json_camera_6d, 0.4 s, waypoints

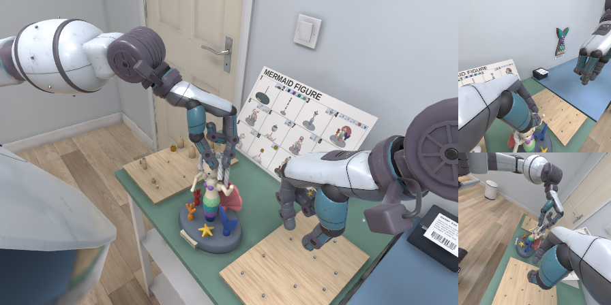R 107 114 423, -7 80 59, -52 -53 67, 8, tips 21 38 153, 23 78 155, 9 54 92. L -21 14 579, 15 97 21, -94 20 -27, 0, tips 22 -46 153, 25 -71 155, 9 -56 78. Camera 609, 8 -79 -60
{"right": {"position": [0.107, 0.114, 0.423], "rotation": [-0.853, 0.261, -0.452, -0.517, -0.534, 0.669], "gripper": 0.008, "thumb": [0.021, 0.038, 0.153], "index": [0.023, 0.078, 0.155], "middle": [0.009, 0.054, 0.092]}, "left": {"position": [-0.021, 0.014, 0.579], "rotation": [0.300, 0.159, -0.941, -0.943, 0.200, -0.267], "gripper": 0.000, "thumb": [0.022, -0.046, 0.153], "index": [0.025, -0.071, 0.155], "middle": [0.009, -0.056, 0.078]}}

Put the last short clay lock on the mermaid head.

{"right": {"position": [0.107, 0.115, 0.423], "rotation": [-0.853, 0.261, -0.452, -0.517, -0.534, 0.669], "gripper": 0.008, "thumb": [0.021, 0.038, 0.153], "index": [0.023, 0.078, 0.155], "middle": [0.009, 0.054, 0.092]}, "left": {"position": [-0.023, 0.018, 0.585], "rotation": [0.292, 0.144, -0.945, -0.945, 0.194, -0.263], "gripper": 0.000, "thumb": [0.025, -0.056, 0.150], "index": [0.026, -0.061, 0.152], "middle": [0.009, -0.056, 0.078]}}
